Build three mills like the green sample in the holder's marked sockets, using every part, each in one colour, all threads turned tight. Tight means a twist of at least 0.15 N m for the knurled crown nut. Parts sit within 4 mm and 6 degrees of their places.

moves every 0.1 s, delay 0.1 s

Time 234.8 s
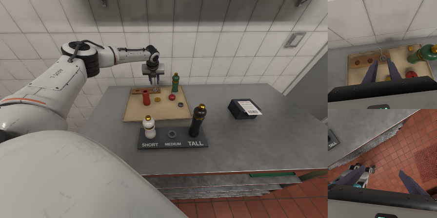C543 R617547243500600500580500441128e605494170 L483601428498587550600500505035e437530338 E536543

hold
hold
L500503506500500500495
L500506512
L501510514
L501512513
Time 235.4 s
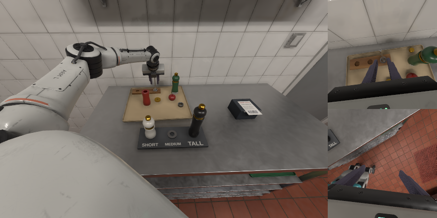C543 R617547243500600500580500441128e605494170 L483603431497587550600500506030e440532338 E536543

L499511511
L499508508
L500505505
hold
hold
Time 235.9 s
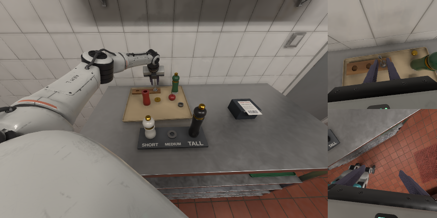C543 R617547243500600500580500441128e605494170 L483608436497587550600500506030e446536339 E536543

hold
L500500500501500500470
hold
hold
L499499500
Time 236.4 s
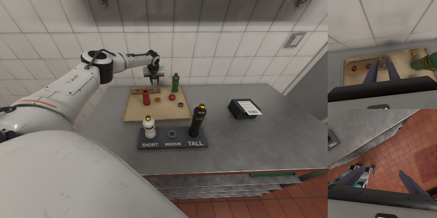C543 R617547243500600500580500441128e605494170 L483608436498586550600500506030e446536339 E536543

hold
hold
L500498500
L501489499
L502480495
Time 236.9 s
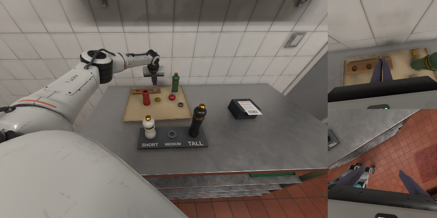C543 R617547243500600500580500441128e605494170 L483607436497586550600500506004e446536339 E536543

L504480480499501500500
L505485464e467479495
L507490453
L508493447
L509495445499501500500
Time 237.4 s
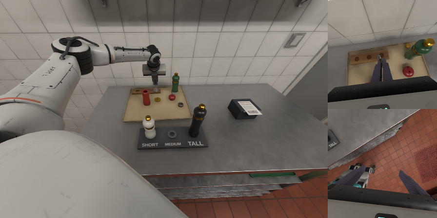C543 R617547243500600500580500441128e605494170 L486599419498586550600500504004e433528337 E536543

L508496444
L508496444e482493493
L509496445e489493495
L509496445e492494496
L509496444499501501500
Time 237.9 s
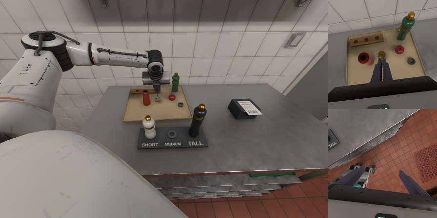C543 R617547243500600500580500441128e605494170 L491596386499586550600499503004e420523333 E536543

L509496445
L509496445
L509496444499501500500
L509496444
L509496445e519489504
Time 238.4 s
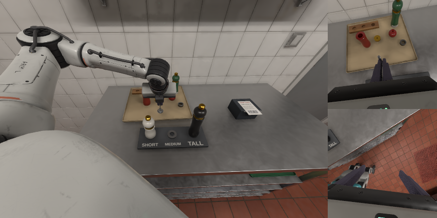C543 R617547243500600500580500441128e605494170 L495593359499586550600500501004e421521333 E536543

L509496445e526486504
L509496446e532486504
L508497450500501500500
L506503463
L503509477
